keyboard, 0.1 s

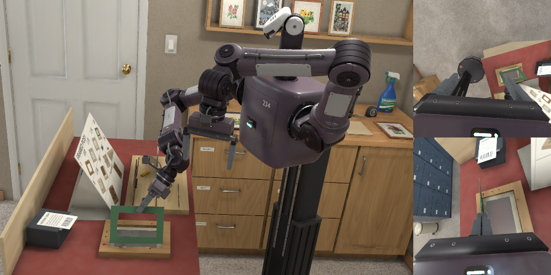R -147 879 1315, -54 76 -37, -5 40 91, 1. L 52 550 1082, 0 100 0, -96 0 29, 110. Base. Camera 1020, 4 41 91, 100 -9 0

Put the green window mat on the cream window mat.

R> f3 x1
